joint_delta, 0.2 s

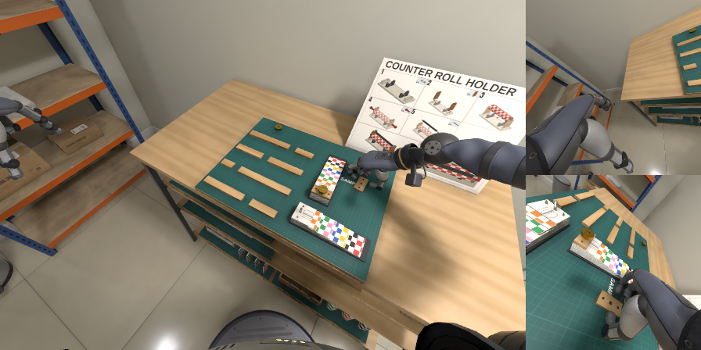R joints 92 71 -117 98 113 -33 -41, 509 -334 25, 0 0 -100, 64 77 0, 23, tips 16 21 106, 17 73 107, 6 44 75, -10 40 66, -22 39 60. L joints 23 74 10 119 74 -93 25, 449 414 271, 0 0 -100, -100 0 0, 96, tips 15 12 123, 23 -106 124, 6 -106 125, -10 -40 67, -21 -39 60. Torso joints 714. Base. Head -3 51. Camera 126 -4 560, 63 -4 -78, -6 -100 0

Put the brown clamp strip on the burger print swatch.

R495498500497501504497499t500500500i500500500m500500500r500500500l500500500 L500500499500500500500500t500500500i499500500m500500500r500500500l500500500
